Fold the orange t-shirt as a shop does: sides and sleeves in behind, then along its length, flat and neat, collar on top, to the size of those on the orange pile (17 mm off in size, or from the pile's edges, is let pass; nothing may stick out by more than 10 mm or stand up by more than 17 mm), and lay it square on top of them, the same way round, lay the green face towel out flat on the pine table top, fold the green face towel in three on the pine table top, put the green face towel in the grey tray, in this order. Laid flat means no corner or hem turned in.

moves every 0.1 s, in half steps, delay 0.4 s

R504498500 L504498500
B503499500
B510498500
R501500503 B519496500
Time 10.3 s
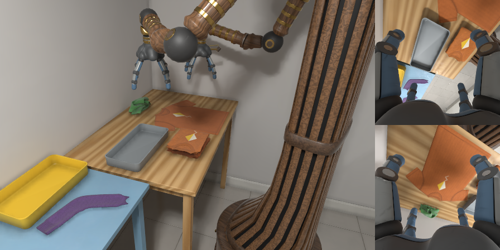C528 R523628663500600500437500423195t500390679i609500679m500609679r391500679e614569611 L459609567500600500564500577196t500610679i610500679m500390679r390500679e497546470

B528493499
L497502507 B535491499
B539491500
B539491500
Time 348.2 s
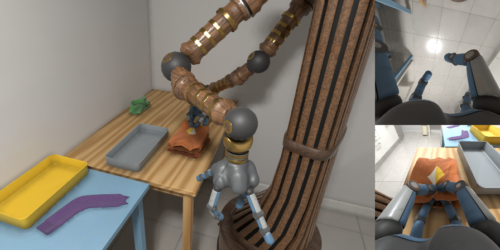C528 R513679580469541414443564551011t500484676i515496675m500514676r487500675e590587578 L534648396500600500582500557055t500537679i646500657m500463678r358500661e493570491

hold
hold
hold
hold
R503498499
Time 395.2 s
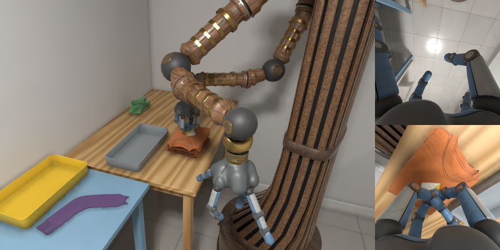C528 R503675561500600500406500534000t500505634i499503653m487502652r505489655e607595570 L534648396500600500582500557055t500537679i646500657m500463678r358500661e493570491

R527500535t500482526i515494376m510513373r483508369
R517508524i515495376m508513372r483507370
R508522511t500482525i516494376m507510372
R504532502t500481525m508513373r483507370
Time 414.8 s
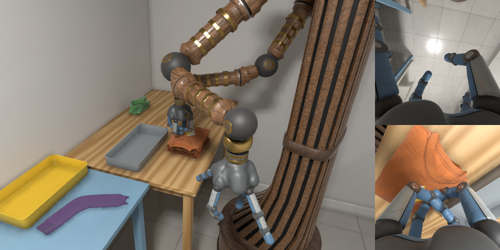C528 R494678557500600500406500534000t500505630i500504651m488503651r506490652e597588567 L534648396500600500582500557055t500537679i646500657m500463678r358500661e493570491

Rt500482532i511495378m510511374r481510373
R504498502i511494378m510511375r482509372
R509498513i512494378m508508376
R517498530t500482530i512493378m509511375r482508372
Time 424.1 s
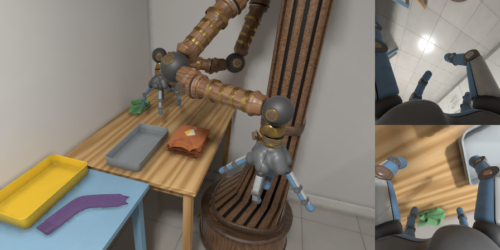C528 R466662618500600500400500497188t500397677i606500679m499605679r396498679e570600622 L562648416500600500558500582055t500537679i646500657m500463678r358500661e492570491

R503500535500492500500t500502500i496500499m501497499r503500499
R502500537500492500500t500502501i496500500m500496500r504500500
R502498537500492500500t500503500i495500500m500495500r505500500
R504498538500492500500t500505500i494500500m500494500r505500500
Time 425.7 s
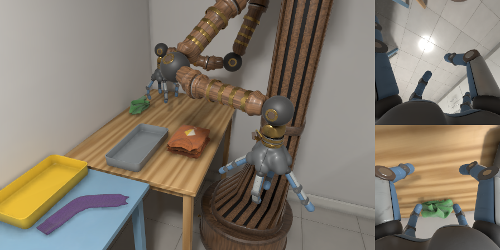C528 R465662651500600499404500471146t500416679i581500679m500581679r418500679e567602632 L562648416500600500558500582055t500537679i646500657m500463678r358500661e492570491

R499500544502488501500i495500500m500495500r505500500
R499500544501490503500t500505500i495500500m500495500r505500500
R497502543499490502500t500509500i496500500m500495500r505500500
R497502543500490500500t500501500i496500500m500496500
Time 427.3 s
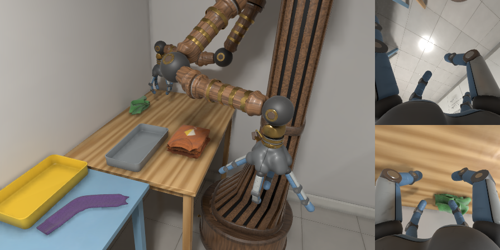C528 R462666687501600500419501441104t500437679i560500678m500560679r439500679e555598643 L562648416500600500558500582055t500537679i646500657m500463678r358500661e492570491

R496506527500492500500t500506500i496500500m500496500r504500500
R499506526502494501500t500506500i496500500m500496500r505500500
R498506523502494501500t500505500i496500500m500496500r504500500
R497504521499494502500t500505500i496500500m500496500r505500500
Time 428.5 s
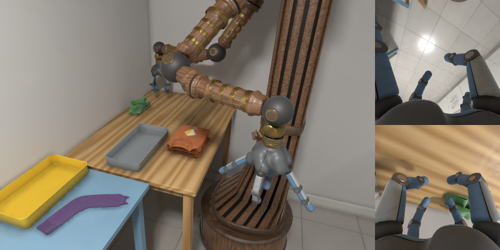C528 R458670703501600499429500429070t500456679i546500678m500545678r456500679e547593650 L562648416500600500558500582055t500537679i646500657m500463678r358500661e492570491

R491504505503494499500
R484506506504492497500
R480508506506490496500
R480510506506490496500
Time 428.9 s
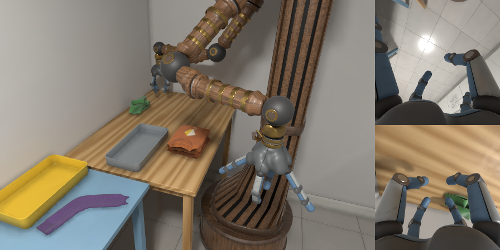C528 R458670703500600500429500429068t500456679i544500678m500544678r457500679e547593650 L562648416500600500558500582055t500537679i646500657m500463678r358500661e492570491

R480512506506488496500
R480514506506486496500
R482516505506488496500
R481516502505492498500
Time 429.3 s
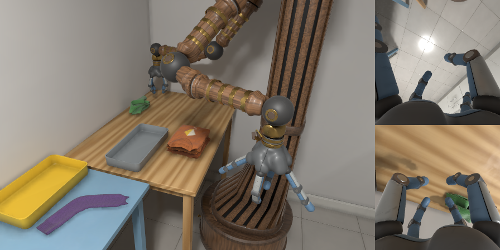C528 R453673705503600503434504425068t500456679i544500678m500544678r456500679e543591651 L562648416500600500558500582055t500537679i646500657m500463678r358500661e492570491

R483518498503494499500
R484518497
R486520493
R487518489
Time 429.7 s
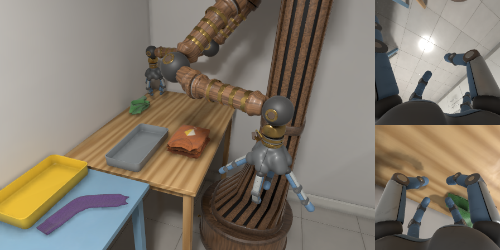C528 R449676706506600508441509420068t500456679i544500678m500544678r456500679e537586654 L562648416500600500558500582055t500537679i646500657m500463678r358500661e492570491

R492516489
R493514492
R495512493
R498506495
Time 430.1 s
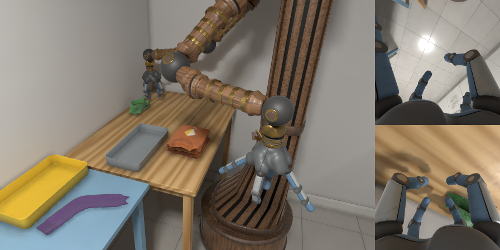C528 R444681704506599509443511418068t500456679i544500678m500544678r456500679e532582657 L562648416500600500558500582055t500537679i646500657m500463678r358500661e492570491

hold
hold
hold
hold
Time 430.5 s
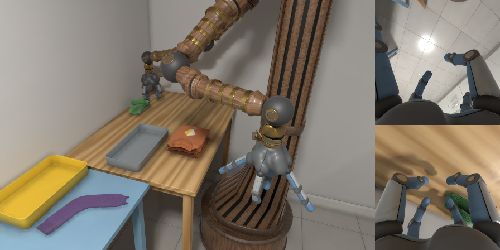C528 R442684702506599509443511418068t500456679i544500678m500544678r456500679e529580658 L562648416500600500558500582055t500537679i646500657m500463678r358500661e492570491

R503502499
R503504499
R503504499
R501504498
R501508498
R503508499
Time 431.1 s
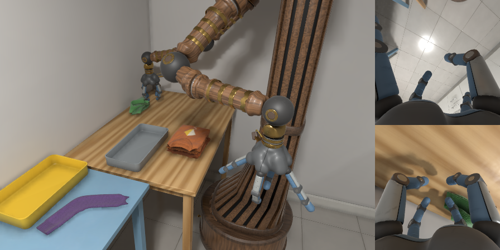C528 R442685702506599509443511418068t500456679i544500678m500544678r456500679e529580658 L562648416500600500558500582055t500537679i646500657m500463678r358500661e492570491

R504508502
R504510502
R502510501
R503508499
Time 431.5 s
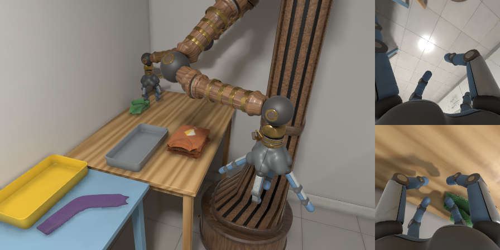C528 R442687702506599509443511418068t500456679i544500678m500544678r456500679e528579659 L562648416500600500558500582055t500537679i646500657m500463678r358500661e492570491

R504508500
R504508500m499500501
R504506502
R504506502502502501500m499501501
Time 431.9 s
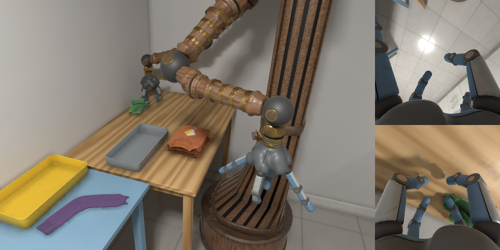C528 R442689702506599509443511418068t500456679i544500678m500544678r456500679e527577661 L562648416500600500558500582055t500537679i646500657m500463678r358500661e492570491

Rm499502501
R504498502500500500500
Rm498503502
Rm498503502
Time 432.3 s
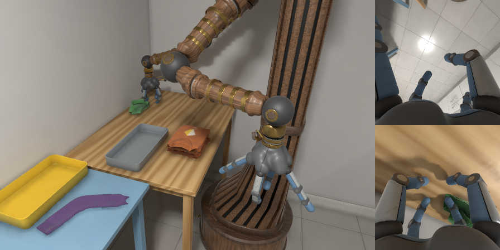C528 R442690702506599509443510418066t500456679i544500678m501542678r456500679e527577662 L562648415500600500558500582055t500537679i646500657m500463678r358500661e492570491

R504500500m498503502
Rm498504501
hold
hold
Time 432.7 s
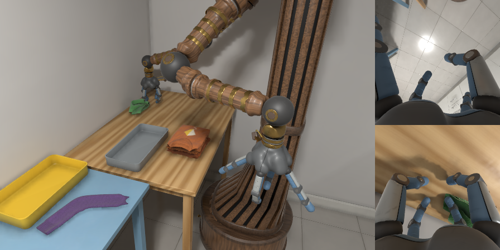C528 R442690702505600508443509418066t500456679i544500678m501542678r456500679e527577662 L562648416500600500558500582055t500537679i646500657m500463678r358500661e492570491

R507500503m498505501
R510500507
R513500511
R515502514m499503501
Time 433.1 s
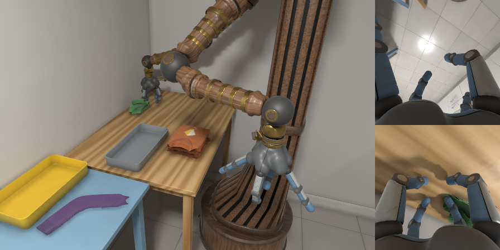C528 R442690702505600508443509418066t500456679i544500678m500542679r456500679e527577661 L562648415500600500558500582055t500537679i646500657m500463678r358500661e492570491

R516502517m500501501
R518502518
R519502520m501499500
R521502521m501498500
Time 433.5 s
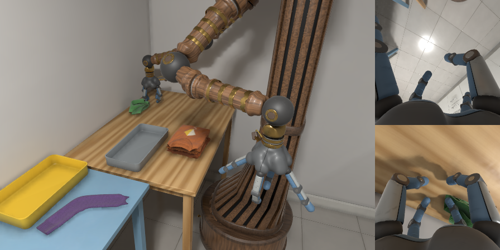C528 R443690703505600508443510418071t500456679i544500678m499547679r456500679e528578661 L562648415500600500558500582055t500537679i646500657m500463678r358500661e492570491

R523502522m501497500
R523502522m501497500
R520502523
R520500523m501498500
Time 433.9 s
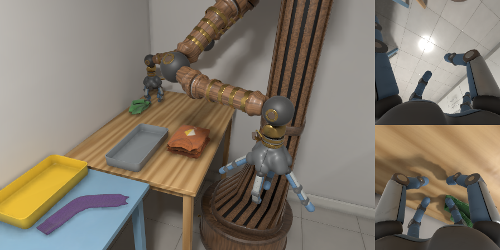C528 R445690707505600508443509418071t500456679i544500678m499547680r456500679e530580662 L562648415500600500558500582055t500537679i646500657m500463678r358500661e492570491

R521500521
R521502521
R519500520m501499500
R517500519
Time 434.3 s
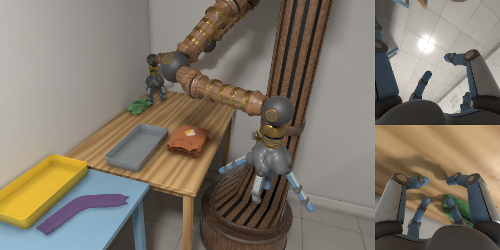C528 R449690711505600508443509418068t500456679i544500678m500544679r456500679e533582663 L562648416500600500558500582055t500537679i646500657m500463678r358500661e492570491

R515500519
R516500517
R514500513m499500499
R512500512m499501499
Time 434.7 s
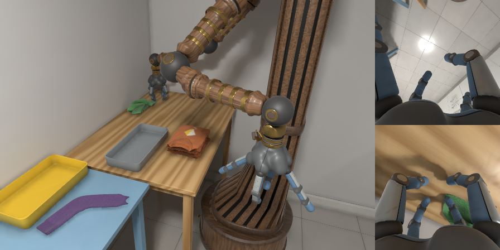C528 R453690716505600508443510419067t500456679i544500678m500543679r456500679e535584663 L562648416500600500558500582055t500537679i646500657m500463678r358500661e492570491

R509500509
Rm500501500
hold
Rm500500501
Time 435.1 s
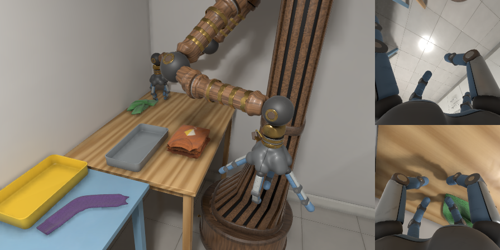C528 R455690719505600508443510419067t500456679i544500678m500543678r456500679e537585664 L562648416500600500558500582055t500537679i646500657m500463678r358500661e492570491

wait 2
R502494501
R502490501500502500500m500501501
R503486499497502501500
R503482499496502503500
R503482499496504503500m500499500
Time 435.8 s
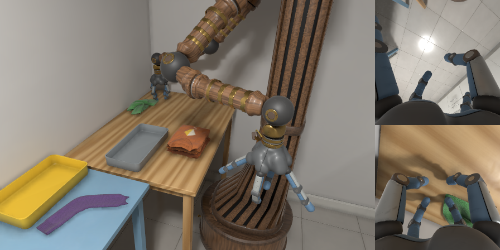C528 R456690720505599509443510419067t500456679i544500678m500544679r456500679e537585665 L562648416500600500558500582055t500537679i646500657m500463678r358500661e492570491

R500484496496504503500t500502500i498500500m500497499r502500500
R499490493496506503500t500503499i497500499m500494498r505500498
R495492491496510503500t500506498i492500498m500490497r510500497
R488494483496512503500t500502500i497500500m500498500r502500500
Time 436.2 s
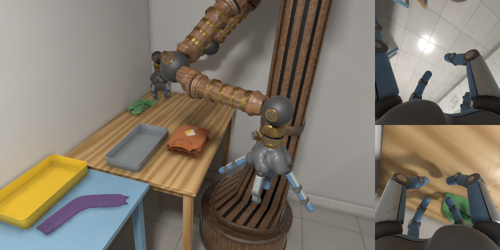C528 R456687720504600507441508419069t500456679i544500678m500545680r456500679e538586664 L562648416500600500558500582055t500537679i646500657m500463678r358500661e492570491

R481494475496514503500t500502500i498500500m500498500r502500500
R478496472496514503500t500499502i501500502m500501502r498500502
R481496475496514503500t500500501i500501500m500499500r501500500
R488496483496512503500t500505499i493500498m500493498r507500498
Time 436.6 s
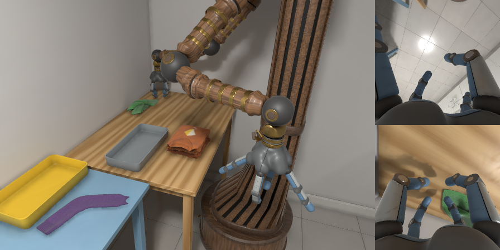C528 R454685718502600504436505423057t500461678i539500677m500537677r462500677e539587662 L562648416500600500558500582055t500537679i646500657m500463678r358500661e492570491

R496500489496508503500t500502500i499500500m500499500r501500500
R500506496t500505498i494500498m500494498r505500498
R503510499t500499501i501500502m500503502r498500502
R503512499
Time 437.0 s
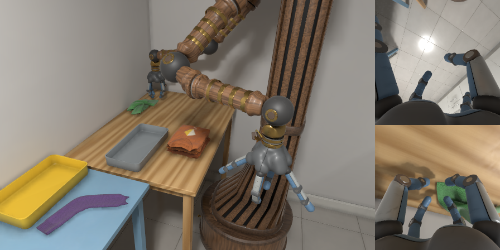C528 R449684712501600502428502430057t500461679i539500678m500537678r462500678e536585661 L562648415500600500558500582055t500537679i646500657m500463678r358500661e492570491

R503514499
R503516499m500501500
R503514499
R503512499
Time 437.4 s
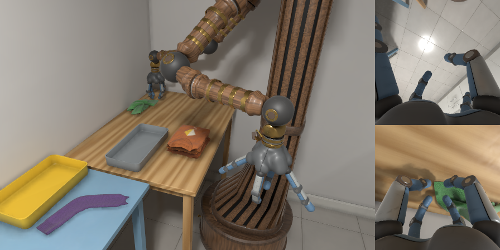C528 R449686710500600500427501432051t500464678i535500678m500535678r465500678e535584661 L562648416500600500558500582055t500537679i646500657m500463678r358500661e492570491

R502510501
R502506501
hold
hold
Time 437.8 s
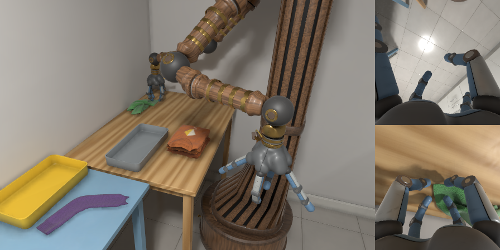C528 R449690710500600500427501432054t500463679i537500679m500536679r463500679e535584662 L562648416500600500558500582055t500537679i646500657m500463678r358500661e492570491

hold
R504500502m500501501
R504502502
hold
R503504499
hold
Rm499502501
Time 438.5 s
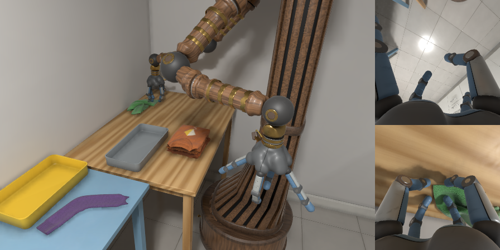C528 R448691710500600500427500432054t500463679i537500679m500536679r463500679e534583663 L562648416500600500558500582055t500537679i646500657m500463678r358500661e492570491

Rm499503501
hold
Rm499504501
hold
Rt500504500i496500500m499500501r503500500
Rt500503499i496500499m499499500r503500499
Rt500507498i491500497m499493498r509500497
Rt500502500i498500500m499497501r503500500
R505502503t500503499i496500498m500497499r504500498
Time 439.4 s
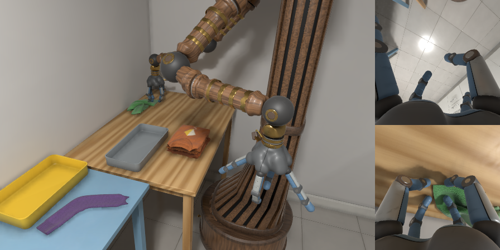C528 R448692710500600500427500432053t500463679i537500679m501536678r463500679e534583664 L562648416500600500558500582055t500537679i646500657m500463678r358500661e492570491

R505502503t500499501i502500502m500502502r499500502
R506504501t500501500i498500500m500499500r502500500
Rt500505498i493500497m500494498r507500497
Rt500504500i497500500m500498501r503500500
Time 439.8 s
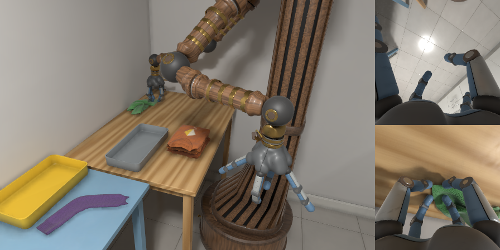C528 R448692710500600500427500432043t500468678i531500678m500531678r469500678e534583664 L562648416500600500558500582055t500537679i646500657m500463678r358500661e492570491

Ri499500501m500499502r501500501
hold
R504504500i499500500m499501501r501500500
R504506500t500506497i492500496m499494497r508500496
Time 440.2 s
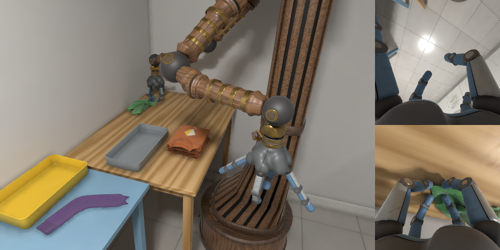C528 R448692710500600500427500432040t500470678i529500678m500530677r471500678e534583664 L562648415500600500558500582055t500537679i646500657m500463678r358500661e492570491

Rt500510495i486500493m499488494r514500493
Rt500510495i486500493m500488494r514500493
Rm500491496
R504500502t500503499i495500498r505500498
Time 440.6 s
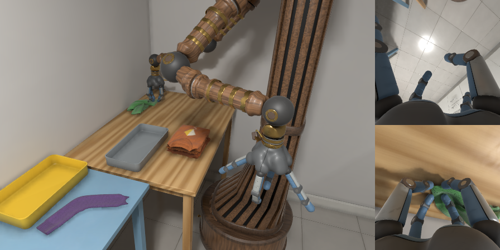C528 R448692710500600500427500432035t500472679i528500678m501527677r472500678e534583664 L562648415500600500558500582055t500537679i646500657m500463678r358500661e492570491

R503502499i495500498m500496499
R503502499r505500498
R504504500t500503499i495501498
Ri494501498m500496499
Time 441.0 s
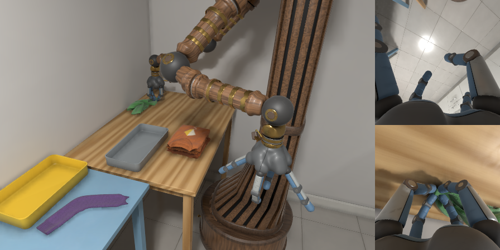C528 R448693710500600500427500432015t500482674i515500672m500516672r485500672e534583664 L562648416500600500558500582055t500537679i646500657m500463678r358500661e492570491

Rr505500498
R503506499t500503499m500495498r506500498
Rt500504499
Ri494501497
R504504500i493501497m500495498r506500497
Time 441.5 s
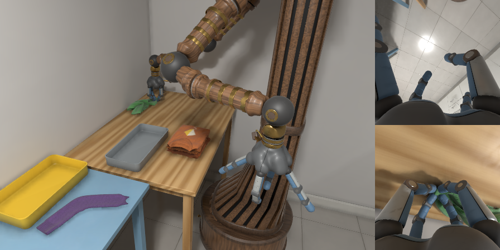C528 R448693710500600501427500432014t500483674i515499673m500516673r485500673e533582665 L562648415500600500558500582055t500537679i646500657m500463678r358500661e492570491

Rt500504498m500494498r507500497
Rt500505498
Ri492500496
R504504500m500493497
Rr508500496
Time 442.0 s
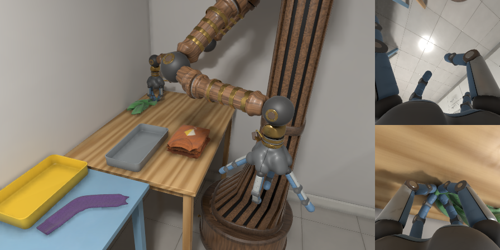C528 R448693710500600501427501432013t500483675i515500674m500516673r485500673e533582665 L562648416500600500558500582055t500537679i646500657m500463678r358500661e492570491

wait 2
R503494499
R504486497
R505480498t500506497i491500495
R505474498
R505470498
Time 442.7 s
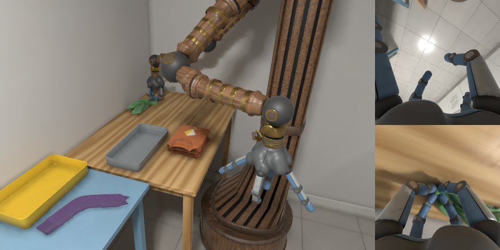C528 R448693710500600501427500432013t500483675i515500674m500516674r486500674e533582664 L562648415500600500558500582055t500537679i646500657m500463678r358500661e492570491

R504468497m500492496
R506466496
R507464495499500502500
R510462494
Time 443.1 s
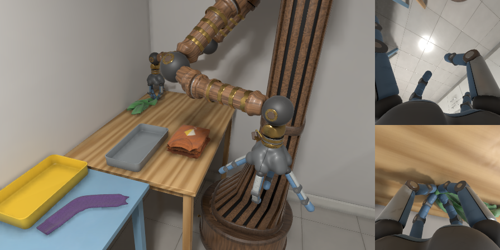C528 R449688710500600501427500432013t500483676i515500674m500516674r486500674e535585662 L562648416500600500558500582055t500537679i646500657m500463678r358500661e492570491

R512462493500500504500
R511460490502500505500
R516460490502500505500
R518460486502500505500
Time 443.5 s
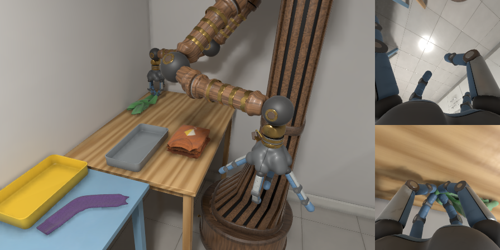C528 R450680709499600501427500432013t500483676i515500674m500515674r486500674e539587658 L562648416500600500558500582055t500537679i646500657m500463678r358500661e492570491

R522460486500500504500
R522458486500500504500
R523460484502500505500
R523460484502500505500e528514483
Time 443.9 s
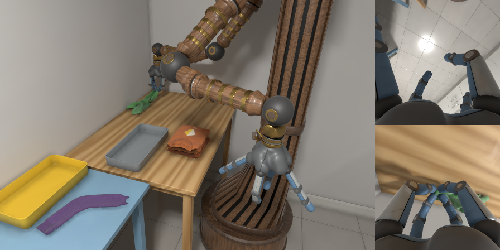C528 R452671706495600502427498432013t500483676i515500674m500515674r486500674e545592654 L562648415500600500558500582055t500537679i646500657m500463678r358500661e492570491

R523460484502500505500r509500495
R525460485502500505500
R527464486502500505500
R525464485501498507500
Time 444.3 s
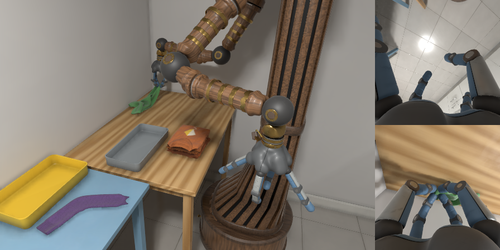C528 R457662702491599504427496432013t500483676i515500674m500515674r486500674e554597650 L562648416500600500558500582055t500537679i646500657m500463678r358500661e492570491

R524464487501498507500
R526468488501500507500
R526470488503500508500
R526470488503500508500
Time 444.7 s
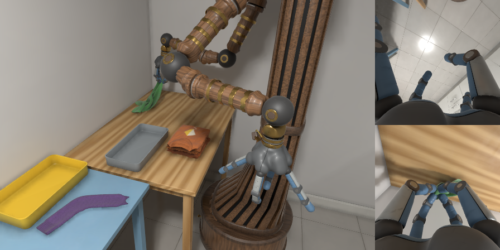C528 R461654699486599506427493432013t500483676i515500674m500516674r486500674e562601648 L562648415500600500558500582055t500537679i646500657m500463678r358500661e492570491

R523470489501500507500
R524474492501500507500
R522478491501500507500
R522480491502500505500
